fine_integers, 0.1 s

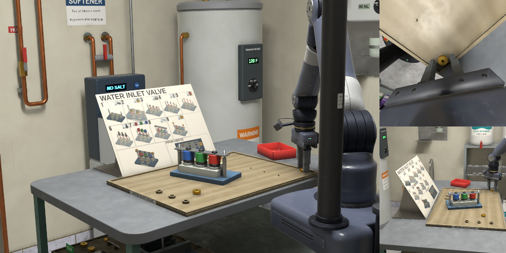R 420 -129 27, 0 0 -100, 97 -26 0, 36. Base. Camera -988 910 501, 90 -40 -19, -41 -91 -2
41973,-12858,2735,-24878,-19136,-4,3640,0,0,0

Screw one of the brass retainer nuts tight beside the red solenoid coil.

42020,-12863,2641,-24930,-19176,-48,3640,5,2,0
